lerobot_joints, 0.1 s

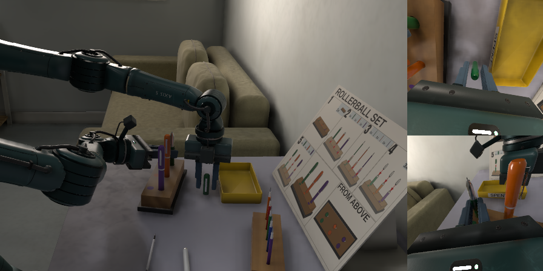R joints 63 -10 -103 71 -16 -74 -78, 548 169 81, 96 19 -19, 19 -98 2, 13. L joints 79 -1 -90 28 -96 81 -82, 620 78 32, -1 0 -100, 93 -36 -1, 28. Torso joints 324. Base. Camera 358 -798 548, 25 89 -39, 97 -25 5
{"right_j1.pos": 62.8, "right_j2.pos": -9.9, "right_j3.pos": -103.0, "right_j4.pos": 71.4, "right_j5.pos": -16.1, "right_j6.pos": -74.3, "right_j7.pos": -78.1, "right_grip.pos": 12, "left_j1.pos": 79.1, "left_j2.pos": -0.6, "left_j3.pos": -89.6, "left_j4.pos": 28.5, "left_j5.pos": -95.6, "left_j6.pos": 81.0, "left_j7.pos": -81.6, "left_grip.pos": 25, "t1.pos": 323.5, "forward.pos": 0.0, "left.pos": 0.0, "turn_left.pos": 0.0}

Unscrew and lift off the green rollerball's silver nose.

{"right_j1.pos": 62.9, "right_j2.pos": -9.9, "right_j3.pos": -103.0, "right_j4.pos": 71.4, "right_j5.pos": -16.0, "right_j6.pos": -74.3, "right_j7.pos": -78.2, "right_grip.pos": 0, "left_j1.pos": 79.2, "left_j2.pos": -0.6, "left_j3.pos": -89.6, "left_j4.pos": 28.5, "left_j5.pos": -95.6, "left_j6.pos": 81.0, "left_j7.pos": -81.6, "left_grip.pos": 27, "t1.pos": 323.6, "forward.pos": 0.0, "left.pos": 0.1, "turn_left.pos": 0.0}
